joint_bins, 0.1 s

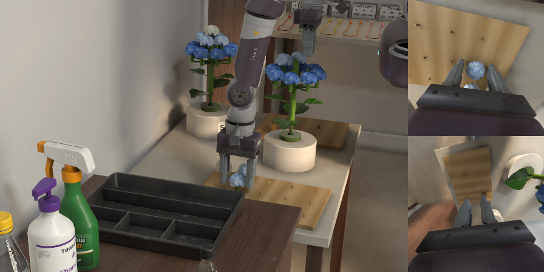R joints 4 12 36 113 0 21 -4, 357 -210 979, -1 0 -100, 0 100 0, 25. L joints 8 58 37 74 1 11 -103, 436 242 762, 0 0 -100, 100 -6 0, 54. Torso joints 784. Base. Camera 88 1640 1446, 28 -89 -37, -95 -30 2

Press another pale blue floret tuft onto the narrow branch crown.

128 128 128 128 128 128 128 67 128 128 128 128 128 128 128 146 128 128 128 128
